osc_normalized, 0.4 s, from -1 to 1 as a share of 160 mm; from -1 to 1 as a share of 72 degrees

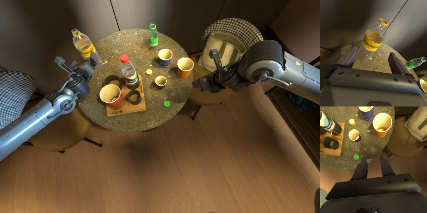R 504 -230 1000, 47 16 -87, 31 -95 0, 38. L 728 265 981, 94 5 -34, 15 -95 28, 91. Base. Camera 215 -9 1541, 36 -6 -93, -17 -99 0

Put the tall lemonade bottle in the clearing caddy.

[0.000, 0.000, 0.000, 0.000, 0.000, 0.000, 0.19, 0.080, 0.030, -0.020, 0.197, -0.009, -0.062, -0.94, 0.000, 0.000, 0.000]
